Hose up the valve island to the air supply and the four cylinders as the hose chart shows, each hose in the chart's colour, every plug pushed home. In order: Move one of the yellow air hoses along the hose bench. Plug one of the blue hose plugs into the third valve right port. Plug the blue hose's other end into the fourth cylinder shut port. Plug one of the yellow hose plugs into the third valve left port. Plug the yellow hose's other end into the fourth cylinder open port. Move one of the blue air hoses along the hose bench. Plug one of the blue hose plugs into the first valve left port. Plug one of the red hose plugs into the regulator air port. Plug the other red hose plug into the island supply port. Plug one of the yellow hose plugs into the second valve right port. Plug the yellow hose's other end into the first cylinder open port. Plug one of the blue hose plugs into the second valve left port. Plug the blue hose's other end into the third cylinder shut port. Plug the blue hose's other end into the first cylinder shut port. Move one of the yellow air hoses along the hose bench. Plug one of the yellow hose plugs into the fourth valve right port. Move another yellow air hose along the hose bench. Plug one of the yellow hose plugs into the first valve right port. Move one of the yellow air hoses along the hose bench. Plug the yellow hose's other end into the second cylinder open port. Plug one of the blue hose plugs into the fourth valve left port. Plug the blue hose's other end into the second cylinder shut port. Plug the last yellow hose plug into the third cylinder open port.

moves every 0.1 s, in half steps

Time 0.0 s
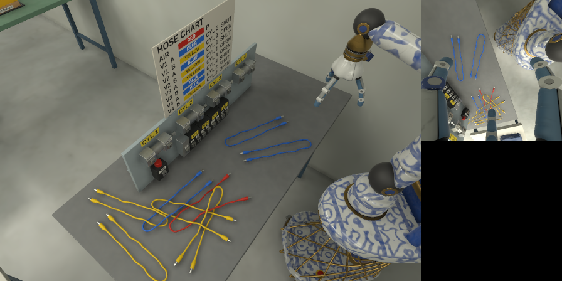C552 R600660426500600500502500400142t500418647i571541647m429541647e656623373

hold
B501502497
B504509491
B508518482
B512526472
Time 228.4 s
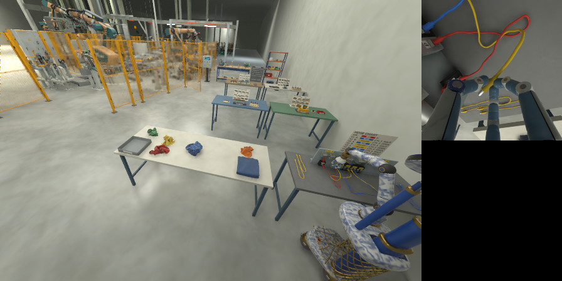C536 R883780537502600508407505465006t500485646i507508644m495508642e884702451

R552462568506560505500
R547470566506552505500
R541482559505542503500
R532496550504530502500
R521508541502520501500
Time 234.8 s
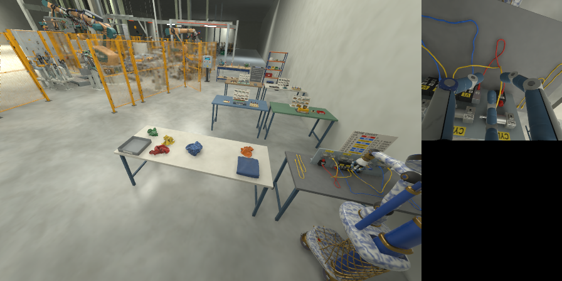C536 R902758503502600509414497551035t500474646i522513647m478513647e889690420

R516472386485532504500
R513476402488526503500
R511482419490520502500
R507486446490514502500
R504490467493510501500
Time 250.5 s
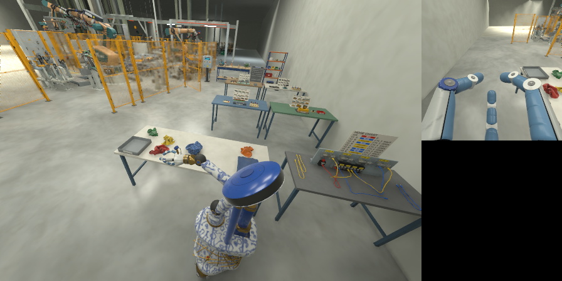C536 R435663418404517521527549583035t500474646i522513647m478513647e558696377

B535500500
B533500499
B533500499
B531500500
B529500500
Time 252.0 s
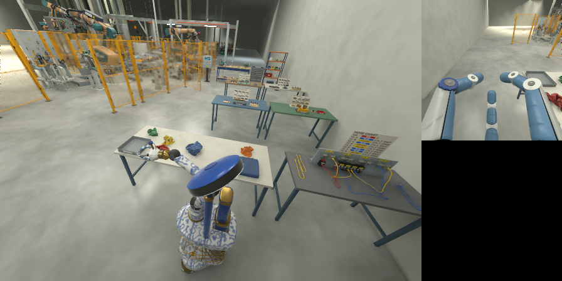C536 R395663426404517521527549583035t500474646i522513647m478513647e518696385

B509500500
B506500500
B504500500
hold
B501500500
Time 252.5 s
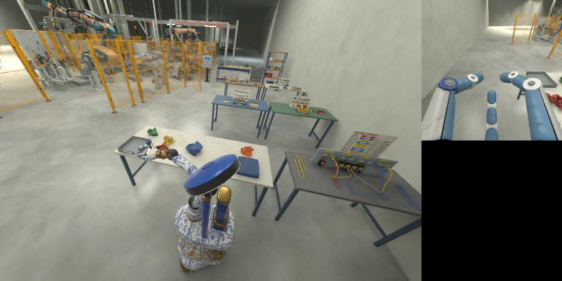C536 R392663427404517521527549583035t500474646i522513647m478513647e515696386

B502500500
B504500500
B505500500
B507500500
B509500500
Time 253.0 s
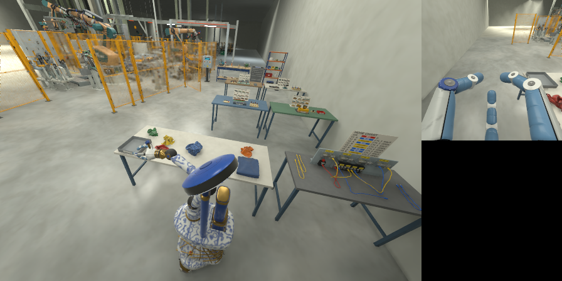C536 R390663427404517521527549583035t500474646i522513647m478513647e513696386

B511500500
B514500500
B516500500
B517500500
B519500499
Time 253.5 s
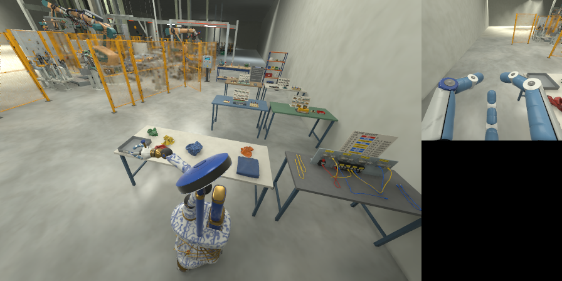C536 R382663429404517521527549583035t500474646i522513647m478513647e505696388

B521500499
B523500500
B525500500
B526500500
B527500500
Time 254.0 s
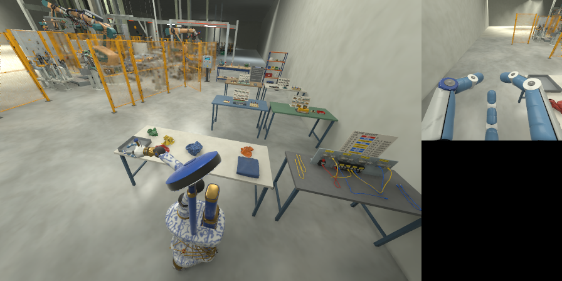C536 R370663432404517521527549583035t500474646i522513647m478513647e492696391

B530500500
B532500500
B534500499
B535501499
B536501500
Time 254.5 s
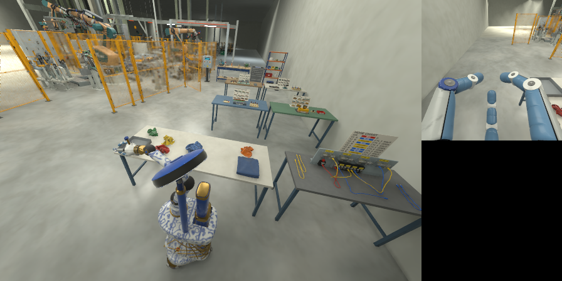C536 R352663436404517521527549583035t500474646i522513647m478513647e475696394

B538500500
B540500500
B541500500
B542500499
B544500499
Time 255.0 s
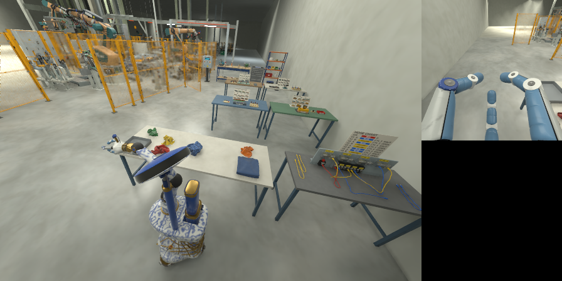C536 R331663440404517521527549583035t500474646i522513647m478513647e454696399

B545500500
B546500500
B547500499
B547500499
B549500500
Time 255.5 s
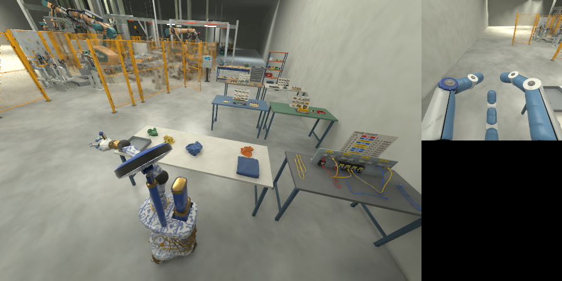C536 R306663446404517521527549583035t500474646i522513647m478513647e429696404

B550500500
B551500499
B552500499
B552500500
B553500500
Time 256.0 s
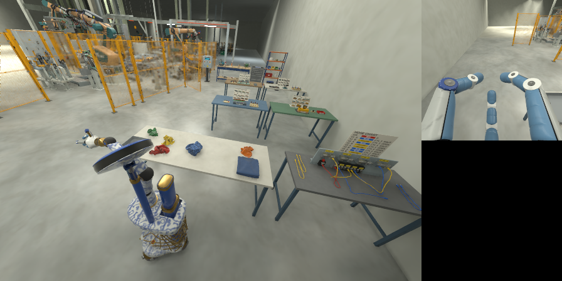C536 R279663452404517522527549583035t500474646i522513647m478513647e401696410

B554500500
B553500499
B554500499
B555500500
B555500500
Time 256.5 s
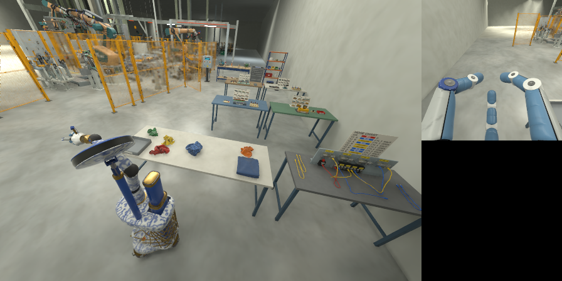C536 R250663459404517522528549583035t500474646i522513647m478513647e372696417

B555500499
B555500499
B555501500
B555501500
B555500499
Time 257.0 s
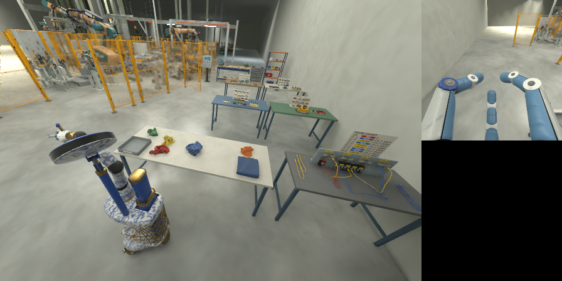C536 R223663465404517522528549583035t500474646i522513647m478513647e342696423

B555500499
B556500500
B555500500
B554500499
B553500499
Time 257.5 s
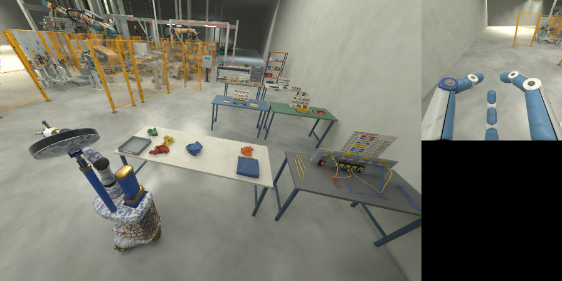C536 R191663472404517522528549583035t500474646i522513647m478513647e313696430

B553500500
B554500500
B552500499
B551500499
B550500500
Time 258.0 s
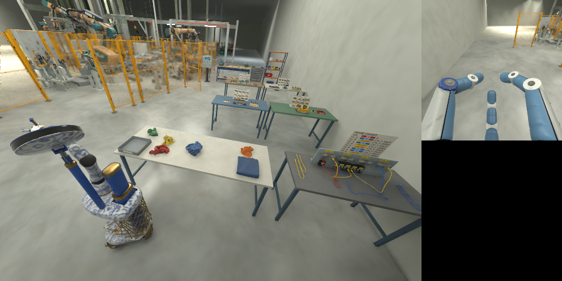C536 R162663479404517522528549583035t500474646i522513647m478513647e285696436

B550500500
B549500499
B548500499
B547500500
B545500500
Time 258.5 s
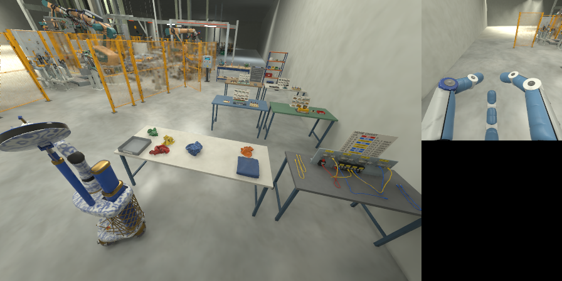C536 R137663485404517522528549583035t500474646i522513647m478513647e259696442

B544500500
B543500499
B542500499
B541500500
B539500500
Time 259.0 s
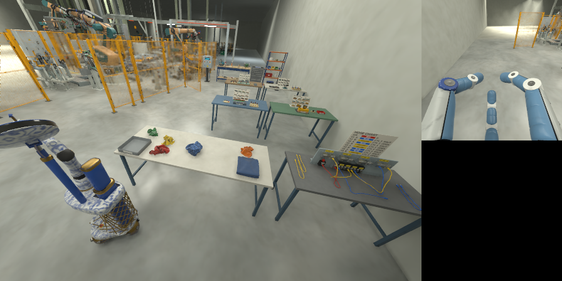C536 R114663491404517523528549583035t500474646i522513647m478513647e236696448

B537500500
B536501500
B534501499
B533500499
B531500500
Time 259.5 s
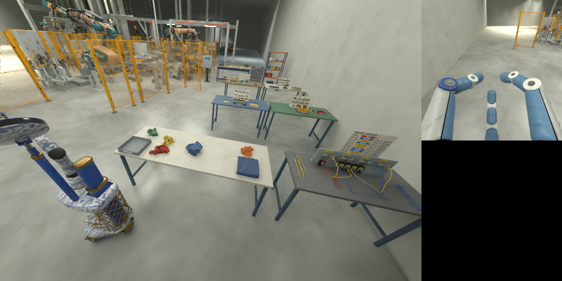C536 R095663495404517523528549582035t500474646i522513647m478513647e217696452

B530500500
B528500500
B526500500
B524500500
B523500500
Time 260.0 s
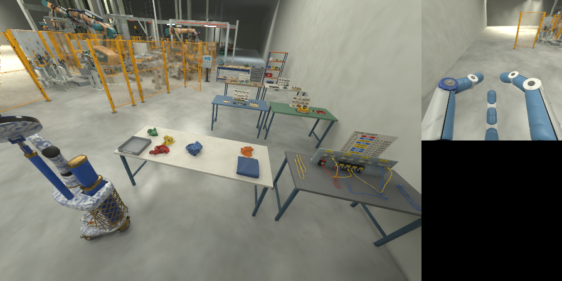C536 R080663498404517523528549582035t500474646i522513647m478513647e202696455

B521500499
B519500499
B517500500
B515500500
B512500500
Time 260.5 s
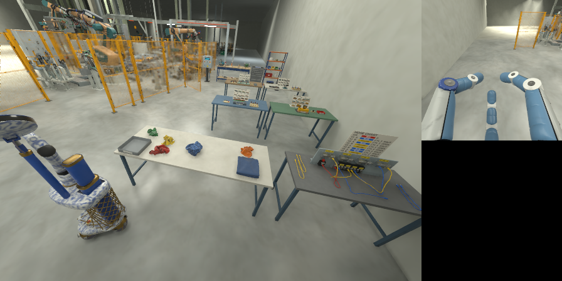C536 R070663501404517523529549582035t500474646i522513647m478513647e192696457

B510500500
B509500500
B507500500
B505500500
hold
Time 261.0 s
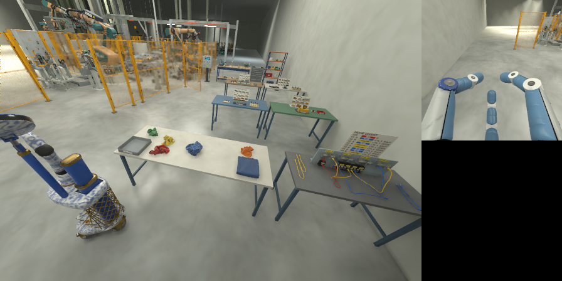C536 R066663502404517523529549582035t500474646i522513647m478513647e188696458

B501500500
B502500499
B503500498
B505500497
B507500496
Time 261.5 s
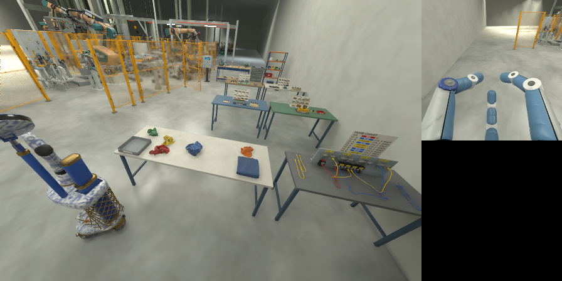C536 R065663503404517523529549582035t500474646i522513647m478513647e187696459

B508500495
B510500493
B512500492
B514500491
B516500490
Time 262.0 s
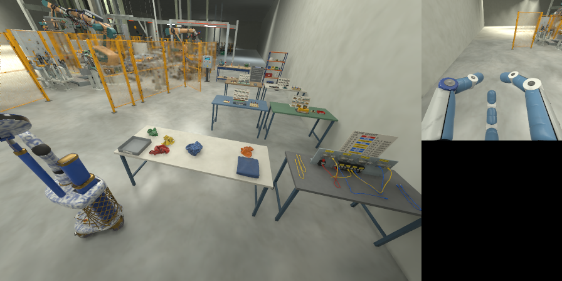C536 R060663507405517526531549581035t500474646i522513647m478513647e180696460

B518500489
B519499488
B521499487
B523500485
B525500484
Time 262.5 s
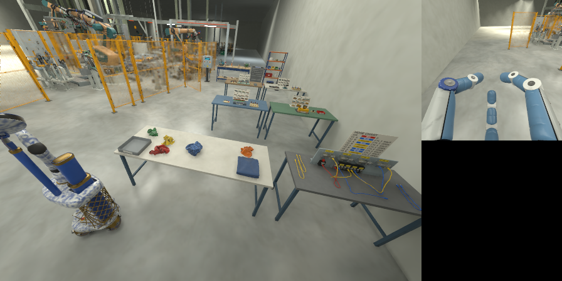C536 R051663516406517531535549580035t500474646i522513647m478513647e169696463

B526500483
B528500482
B530499481
B531499481
B533499480
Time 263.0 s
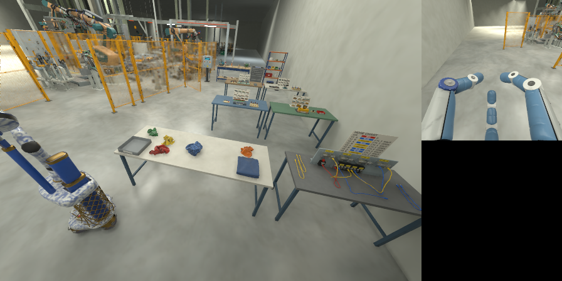C536 R039663529409517537541549577035t500474646i522513647m478513647e153696467

B534499478
B535500477
B537500477
B539499475
B539499475
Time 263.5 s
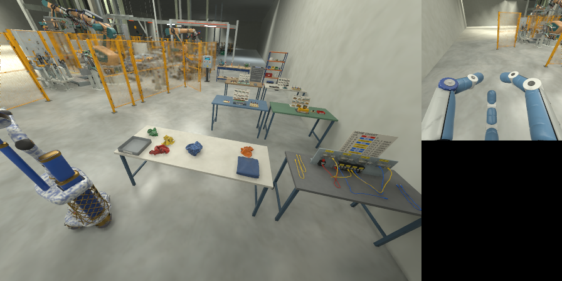C536 R025663546412517545547549573035t500474646i522513647m478513647e133696475

B541499474
B542499473
B544499472
B545499472
B546499471
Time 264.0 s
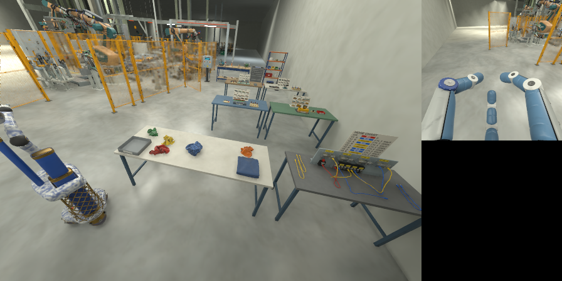C536 R010663567417517554555549568035t500474646i522513647m478513647e111696486

B547498470
B548498470
B549499469
B550499468
B551499468
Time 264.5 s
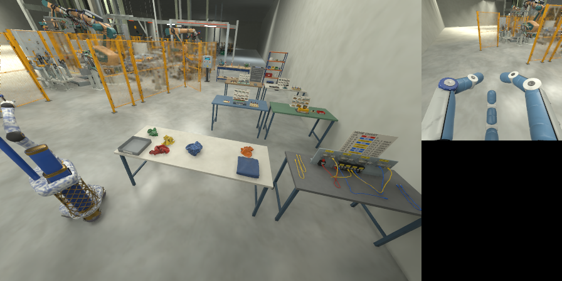C536 R000663594424517563562549561035t500474646i522513647m478513647e087696501

B551498468
B551498467
B552498467
B553499467
B554499466
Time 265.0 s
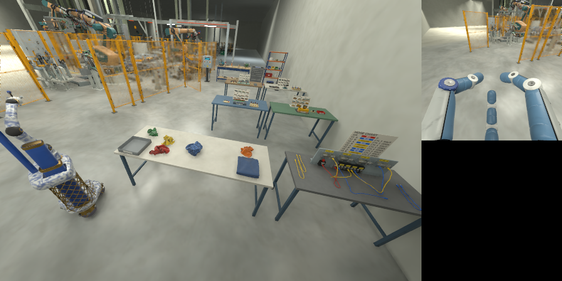C536 R000663624433517572569549553035t500474646i522513647m478513647e063696520

B553498466
B555498465
B554498465
B554498465
B555498465
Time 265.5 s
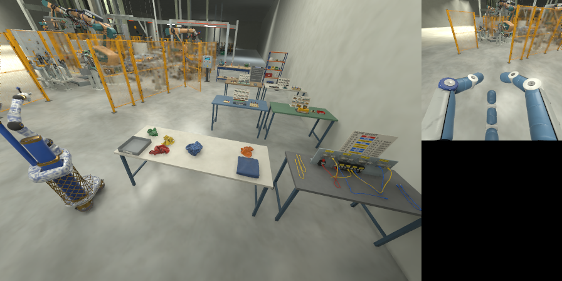C536 R000663656443517580576549543035t500474646i522513647m478513647e041696543

B556499465
B556499465
B556498465
B554498465
B555498465
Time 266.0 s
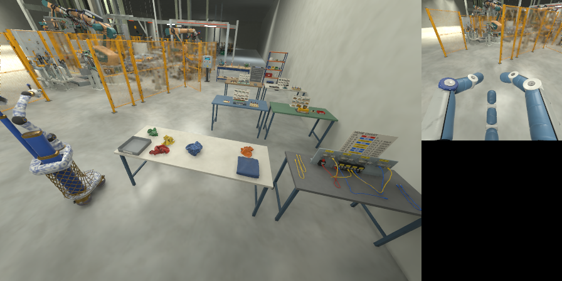C536 R000663690454517587581549533035t500474646i522513647m478513647e022696570

B555498465
B556498465
B555499465
B555499465
B554498466
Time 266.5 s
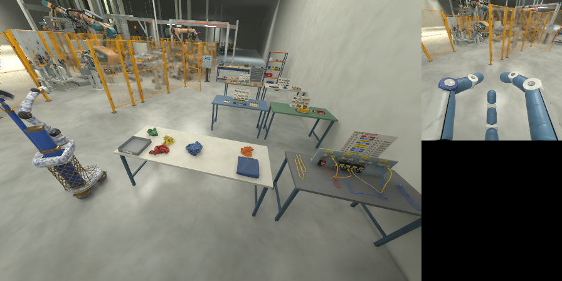C536 R000663724467517593585549521035t500474646i522513647m478513647e007696599

B553498467
B553498466
B552498467
B551499468
B550499468
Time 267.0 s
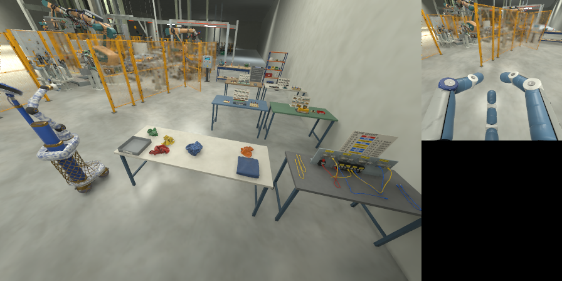C536 R000663756479517596587549511035t500474646i522513647m478513647e000696628

B550498468
B550498468
B548499469
B547499470
B547499471
